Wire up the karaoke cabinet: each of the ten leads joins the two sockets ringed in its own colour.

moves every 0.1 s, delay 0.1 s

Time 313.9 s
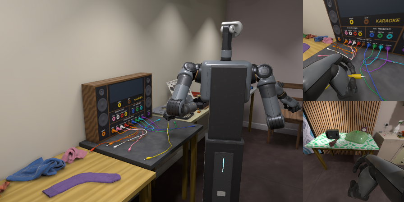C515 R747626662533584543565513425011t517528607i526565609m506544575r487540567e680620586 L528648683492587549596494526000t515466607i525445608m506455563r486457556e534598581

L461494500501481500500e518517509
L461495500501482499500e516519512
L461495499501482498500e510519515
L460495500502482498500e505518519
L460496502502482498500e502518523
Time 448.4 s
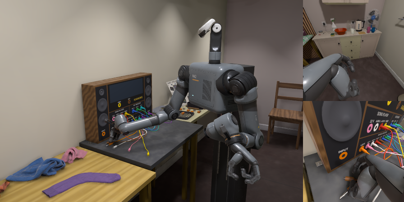C515 R425674642457590492506511599011t517527608i526565609m506544575r487540567e533622641 L580626439466584458412487545011t518473608i526435609m506456575r487460567e625625531

R493506500500503498500
R496508501501503499500
R499509503501503499500
R500506507500503499500
R501503509500503498500
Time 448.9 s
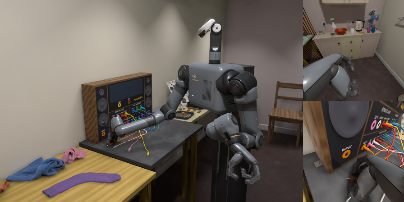C515 R422677643459591495512510599011t518527608i526565609m506544575r487540567e527621638 L580626439466584458412487545011t518473608i526435609m506456575r487460567e625625531

R505501507
R508501503500502499500t499501500
R506503501500503499500
R503504500
R501504499
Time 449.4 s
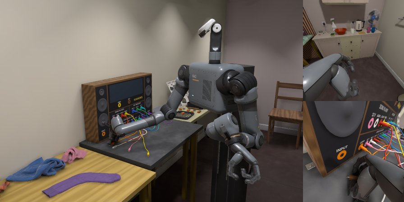C515 R425678645461592497517510598010t517528608i526565609m506544575r487540567e527621638 L580626439466584458412487545011t518473608i526435609m506456575r487460567e625625531

R501504500
hold
Rt500502500i500498500
Rt500504500i500496500
hold
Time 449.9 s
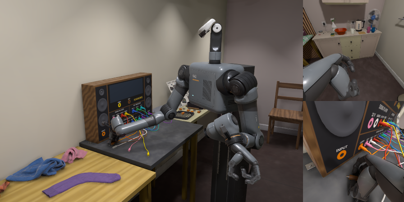C515 R425678645461592498517510598009t517529607i526564608m506544575r487540567e527621638 L580626439466584458412487545011t518473608i526435609m506456575r487460567e625625531

Ri500496501
Ri500496501
Ri500496501
Rt500502500i500495500
Rt500499500i500499500
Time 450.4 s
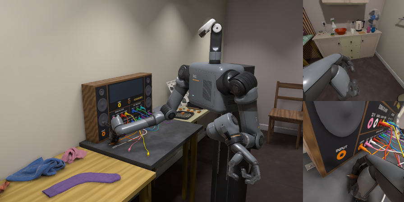C515 R425678645461592498517510598003t518532607i525558609m506544575r487540566e527621638 L580626439466584458412487545011t518473608i526435609m506456575r487460567e625625531

Rt500503499i500497498m500500499r500500499
Rt500505498i499495497m500500497r500500497
Rt500506498i499494497
Rm500500497r500500497
Rm500500497r500500497
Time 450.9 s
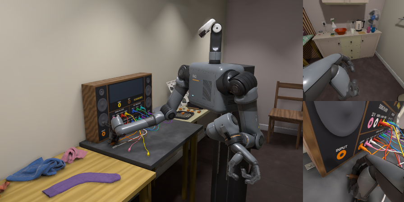C515 R425678645461592498517510598001t518532606i525556608m506544572r487541564e527621638 L580626439466584458412487545011t518473608i526435609m506456575r487460567e625625531

Rm500500497
Rm500500497r500500497
hold
Rm500500497r500500497
hold
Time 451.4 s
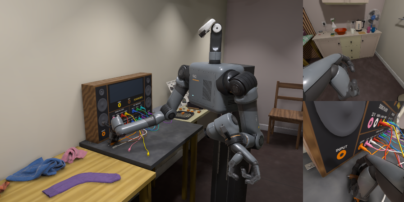C515 R425678645461592498517510598001t517533606i525556608m506544568r487541560e527621638 L580626439466584458412487545011t518473608i526435609m506456575r487460567e625625531

Rm500500497r500501498
hold
hold
R499502500m500501498r500501498
R497500500
R495500501
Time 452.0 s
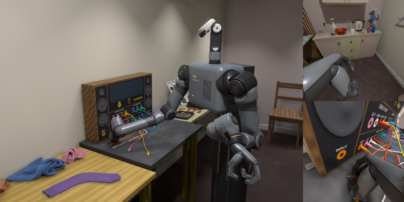C515 R425678645461592497517510598001t517533606i525556608m506544564r487542557e527621638 L580626439466584458412487545011t518473608i526435609m506456575r487460567e625625531

R493500502
R494500502i500497498m500499502r500500501
Rt501500500i500502500m500499506r500499505
Rt501496501i501507501m500499507r500498508
Ri501507501m500500506r500500507
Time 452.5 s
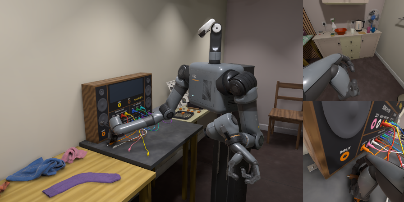C515 R422678646461592497517510598002t517533606i525557608m506544565r487542558e525620637 L580626439466584458412487545011t518473608i526435609m506456575r487460567e625625531

Rt500496501i500506501m500500506r500499505
Ri500505501m500500505r500499504
hold
hold
hold
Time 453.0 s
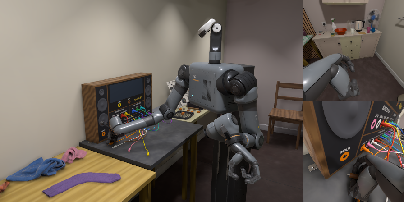C515 R422678646461592497517510598010t517528608i526565609m506544574r487540567e525620637 L580626439466584458412487545011t518473608i526435609m506456575r487460567e625625531

R502497501500501500500
R503494501
R506496501500501501500i500499500
R508501501i500498500
R506505500500501501500
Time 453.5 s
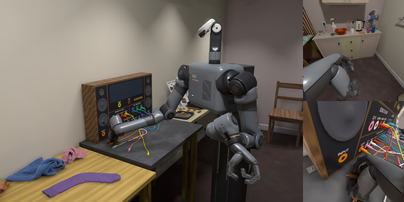C515 R424677646460592498518510598011t517528608i526566609m506544575r487540567e526620638 L580626439466584458412487545011t518473608i526435609m506456575r487460567e625625531

R502508499
Rt500501500
hold
R501506499t498504500i499495500
hold
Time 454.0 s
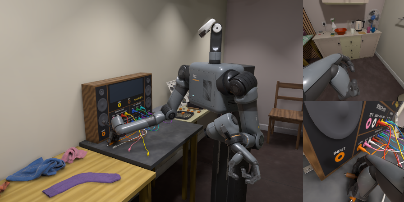C515 R425678646459591498519511598009t519529608i526564609m506544575r487540567e528621638 L580626439466584458412487545011t518473608i526435609m506456575r487460567e625625531

Ri499495500
Rt499502500i499495500
Ri500495500
Rt500498500i500499500
Rt500502499i500497498m500500499r500500499
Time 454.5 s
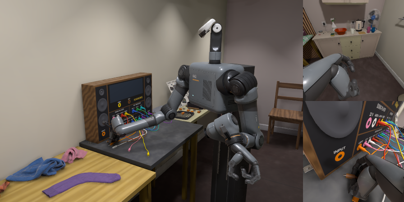C515 R425678646459591499519510598002t518532607i525557609m506544575r487540567e528621638 L580626439466584458412487545011t518473608i526435609m506456575r487460567e625625531

Rt500505498i499494497m500500497r500500497
Rt500506498
Rm500500497r500500497
Rt501506498i500494497m500500497r500500497
Rm500500497r500500497
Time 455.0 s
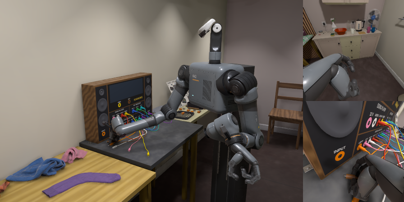C515 R425678646459591499519510598001t517532607i525556608m506544572r487540564e528621638 L580626439466584458412487545011t518473608i526435609m506456575r487460567e625625531

Rm500500497r500500497
hold
Rm500500497r500500497
hold
R502500499t501509497i499492496m500500497r500501498e501499503
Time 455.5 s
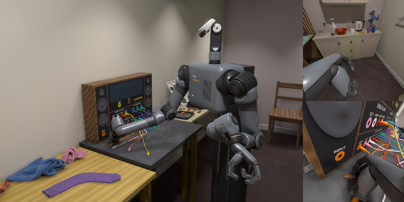C515 R425678646459591499519510598001t517533607i525556608m506544567r487540560e528621638 L580626439466584458412487545011t518473608i526435609m506456575r487460567e625625531

R504495497t501511496i499490494r500501498e503500504
R506485494500501500500t501510497i499491495m500501498
R510473490499503501500t502506498i500494497r500501498
R515464487500505501500t502505499m500501499
R518459484501506501500t502507498i499493497r500501499
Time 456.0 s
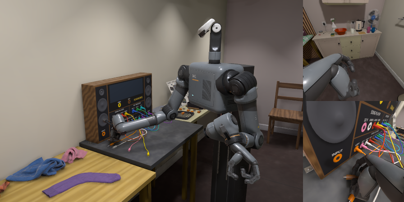C515 R428672644459591499521511597000t516533607i525556609m506545564r487542557e530622638 L580626439466584457412487545011t518473608i526435609m506456575r487460567e625625531

R519455485502507502500t502508497i499492496
R521455487504508501500t502509496i499491495e504502495
R525455491506508501500t503510496i499490494e504502498
R529457497507507501500t503512495i499489493e508503494
R532461505508507500500e515506482
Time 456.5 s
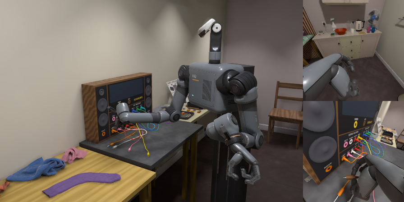C515 R440648637456590509533506594000t515533607i525555609m506545563r486543556e535624636 L580626439466584458411487545011t518473608i526435609m506456575r487460567e625625531

R535465513509508500500e522507471
R538471519508508499500t504511495e526506472
R539475524507508499500e527504482
R538479528506508500500e526503491
R538481531504508501500e525502496
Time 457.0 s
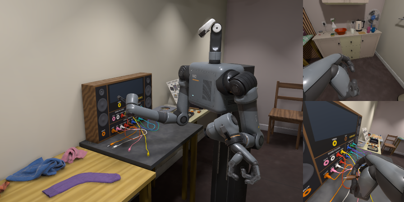C515 R460629645459587527546494589000t515534607i525555609m506545563r486543556e548627625 L580626439466584458412487545011t518473608i526435609m506456575r487460567e625625531

R537482534502508501500e523501500
R535484536500508502500
R532487539498508503500
R529490542495507503500t504509496i499491495e513500513
R523493546493507504500t504508497i499492496e508500518
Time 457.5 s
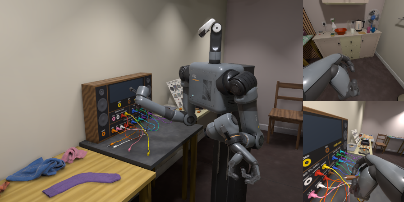C515 R480620665460585534558495581000t515534607i525555609m506545563r486543556e560627626 L580626439466584458412487545011t518473608i526435609m506456575r487460567e625625531

R516496549493507506500t504507497i500493496e501500517
R504499550493507506500t503508496i499492495e488500509
R491504548493507506500t503510496i499490494e474500508
R477508543493507506500t503511495e467498513
R466511537494507506500i499489493e462496515
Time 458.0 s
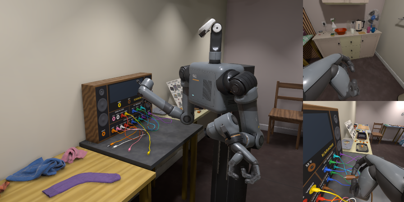C515 R486618689456585527567511573000t516533607i525555609m506545563r486543556e556627633 L580626439466584458412487545011t518473608i526435609m506456575r487460567e625625531

R462511531496507505500e462494514
R464510525498505504500t504511495e467493512
R470507519499503503500e475492510
R479504513
R487502508
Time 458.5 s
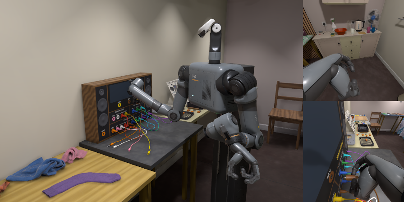C515 R467624708451583525573525563000t515534607i525555609m506545563r486543556e538624640 L580626439466584458412487545011t518473608i526435609m506456575r487460567e625625531

R493501504t504510496i499491495
R496500502t503506498i499494497
Rt503505498i499495497
R499500500
hold
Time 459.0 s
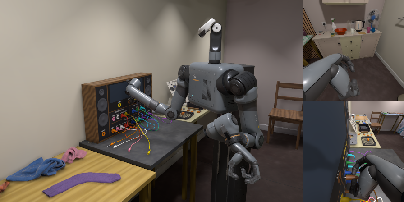C515 R463624710450583525573525563000t515533607i525555609m506545563r486543556e535623642 L580626439466584458412487545011t518473608i526435609m506456575r487460567e625625531

hold
R496501501500506502500
R493503503501511504500
R494502504501508502500
R496501503
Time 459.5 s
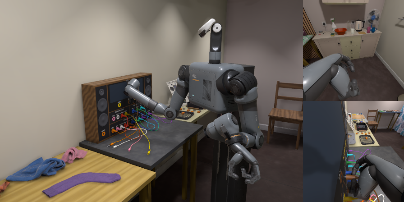C515 R461625711450582528577526559001t516533608i525555609m506545563r486543556e532622641 L580626439466584458412487545011t518473608i526435609m506456575r487460567e625625531

R497500502
R497499502
R497498502501500502500t503507497i500493496
R496498502502500503500t503509497i499492496
R496497502502500503500t503510496i499491495
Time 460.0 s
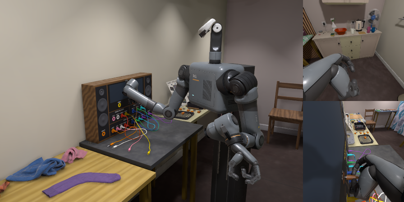C515 R460625712450581532579527555001t515533607i525555609m506545563r486543556e531621641 L580626439466584458412487545011t518473608i526435609m506456575r487460567e625625531

R496497501502500503500t504510496i499490495
R496498501t504511495i499488493
R496498501501499501500
hold
Rt505511495
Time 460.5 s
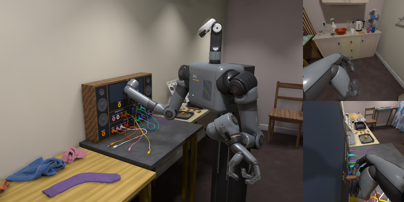C515 R459624712447578534578529556000t514534607i525555609m506545563r486543556e532622640 L580626439466584458412487545011t518473608i526435609m506456575r487460567e625625531

hold
hold
hold
hold
R495499502501501501500t506517492i499483489r500500501
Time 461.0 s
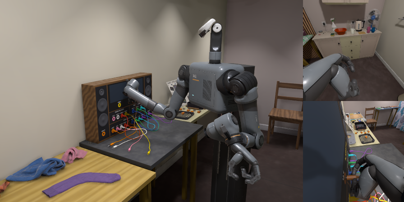C515 R459624712447578534578529556000t514534607i525555609m506545563r486543556e532622640 L580626439466584458412487545011t518473608i526435609m506456575r487460567e625625531

R493498502501503501500t507521488i499480485
R491498502501503501500t507521488i498479485
R490498501501503501500
R489498501501503502500t508520489r500500499
R488498502501502502500
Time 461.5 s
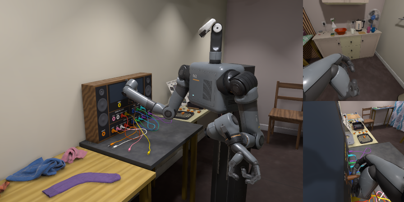C515 R458623713448577537581529551000t512537606i525556609m506545563r486543557e529621640 L580626439466584458412486545011t518473608i526435609m506456575r487460567e625625531

R489498501501501501500
R489498500 L499500500
R489499501
R489499501501499501500i498477484
hold
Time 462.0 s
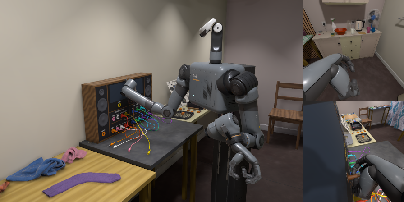C515 R457623713449576540582530548000t511538606i525556609m506545563r486543556e527620640 L581626439466584458412486545011t518473608i526435609m506456575r487460567e625625531

hold
R495500500t509516491i498479485m500499501r500500501
R500500499t506506497i499490493m500499505r500499504
R500499499t506494502i500504498m500498510r500497507
R500499499t505490502i501508499m500500508r500499506 L498501499
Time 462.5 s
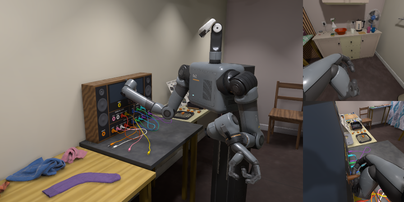C515 R457623713448575540582530549000t511538606i525556610m506544565r487542558e528621640 L580626439466584457412487545011t518473608i526435609m506456575r487460567e625625531

R499497499500500500500t504490503i501509500m500501508r500500507
R500496499t502494501m500501506r500500505 L500500500
R503493500t501498500i500502500m500501505r500499503e501500504 L499499501
R508489498m500500503
R515485492500497499500i500499500m500500499
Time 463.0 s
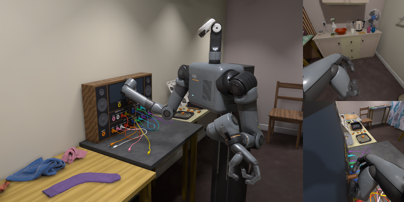C515 R457621712448575540582530549011t517528608i526566609m506544577r487540567e528621640 L580626439466584457411487544011t518473608i526435609m506456575r487460567e625625531

R522483486500493499500i500499500e512506490
R527485481500489498500m500500498e520509488
R528488477501486496500e529510491 L501500499
R524495473502484495500e533510491 L501500500
R517502470504484494500e535508489
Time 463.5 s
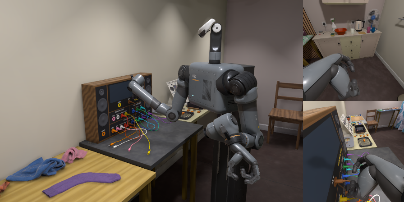C515 R469613704445577532574527561011t517527608i526565609m506544575r487540567e538624637 L580626439466584458411487545011t518473608i526435609m506456575r487460567e625625531

R507509468506484494500e534506488
R498514467506484494500e532503489
R493517468507484494500e529502492
R489518470508485495500e528500500
R487519471508485495500e526498510
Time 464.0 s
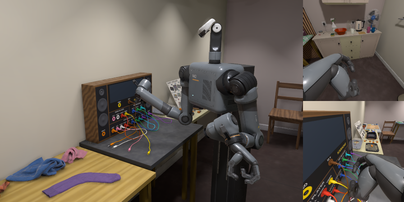C515 R473618686445580524553511584011t517527608i526565609m506544575r487540567e557627631 L580626439466584458412487545011t518473608i526435609m506456575r487460567e625625531

R486520471507484496500e524496521
R485520471506483497500e521495529
R485521471505483497500e516493534
R485520472503483498500e510491534
R485521471501482498500e507492527
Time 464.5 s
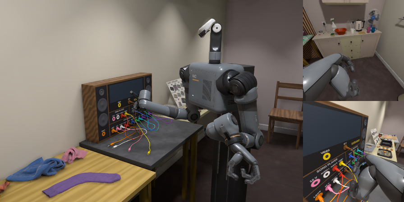C515 R465629670445581519526495596011t517527608i526565609m506544575r487540567e568625643 L580626439466584458412487545011t518473608i526435609m506456575r487460567e625625531

R485521471499482497500e504495515
R485520471497482497500e501498507
R485519472496482497500e499499505
R485519473495482497500e497499505
R485519473495483496500e494499505
